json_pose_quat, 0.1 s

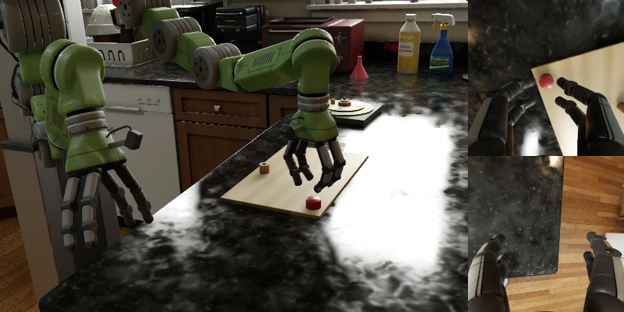R 432 -445 116, 30 -22 -93, 5 -97 24, 126, tips 18 -74 147, 18 74 147, -18 74 147, -18 -74 147. L 637 -70 70, 0 1 -100, -93 36 0, 33, tips 18 24 147, 18 -25 147, -18 -25 147, -18 24 147. Base. Camera 917 -981 483, -42 84 -35, 90 43 -5
{"right": {"position": [0.432, -0.445, 0.116], "rotation": [0.117, 0.981, 0.045, 0.150], "gripper": 0.126, "thumb": [0.018, -0.074, 0.147], "index": [0.018, 0.074, 0.147], "middle": [-0.018, 0.074, 0.147], "ring": [-0.018, -0.074, 0.147]}, "left": {"position": [0.637, -0.070, 0.070], "rotation": [0.002, -0.567, 0.824, 0.002], "gripper": 0.033, "thumb": [0.018, 0.024, 0.147], "index": [0.018, -0.025, 0.147], "middle": [-0.018, -0.025, 0.147], "ring": [-0.018, 0.024, 0.147]}, "base": [0.000, 0.000, 0.000]}

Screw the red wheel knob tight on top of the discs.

{"left": {"position": [0.637, -0.068, 0.069], "ring": [-0.018, 0.025, 0.146]}}
